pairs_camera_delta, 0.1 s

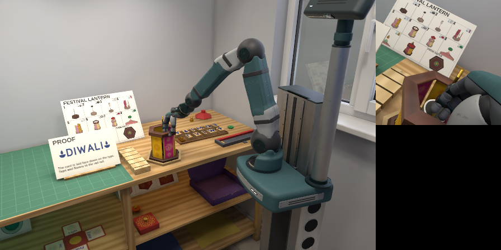R -100 35 1456, -27 92 26, -50 -37 79, 34, tips 15 22 124, 22 72 126, 4 71 125. Base. Camera 729, -1 -93 -37

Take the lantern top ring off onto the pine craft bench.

position x=+0 y=-2 z=-1 rotation rx=+0.1 ry=+0.2 rz=+0.0 grip=-1 thumb thumb_x=+0 thumb_y=+0 thumb_z=+0 index index_x=+0 index_y=+1 index_z=+0 middle middle_x=+0 middle_y=+0 middle_z=+0 | base forward=+0 left=+0 turn_left=+0.0
